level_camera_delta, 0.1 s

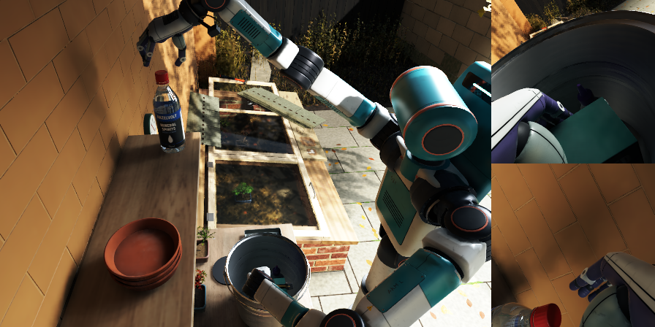R -220 317 837, -27 93 27, -93 -17 -34, 66, tips 15 7 122, 21 88 123, 4 88 123, -12 88 119, -27 87 105. L 71 1033 610, 18 98 -3, 9 -5 -99, 84, tips 15 2 122, 21 -97 121, 4 -98 123, -12 -98 120, -28 -96 101. Camera 1205, 0 62 79, 100 0 0

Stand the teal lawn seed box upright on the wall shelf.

R523498503500500500501t500499500i500500500m500500500r500499500l499500500 L500502499500500500496t500497500i500503501m500502500r500503500l500497499
